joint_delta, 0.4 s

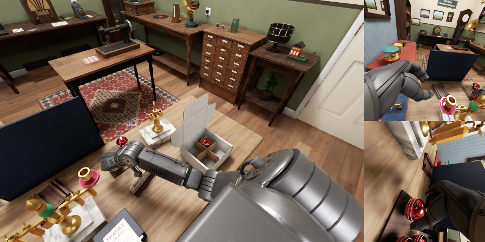R joints 17 14 -27 89 27 -49 -59, 574 -92 67, 55 -20 -81, 34 94 0, 50, tips 12 -3 104, 12 82 105, 5 36 62, -8 34 55, -18 33 50. L joints -19 64 32 119 88 -55 44, 460 344 341, 19 -72 -67, -96 -26 0, 26, tips 12 -20 105, 20 -58 105, 5 -59 105, -9 -34 55, -18 -33 50. Torso joints 795. Base. Head -43 45. Camera 112 -54 692, 51 -49 -71, -69 -73 0

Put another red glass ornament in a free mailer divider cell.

R517496493438520541474499m500500500r500500500l501500499 Lt500500500r500500499l500500499
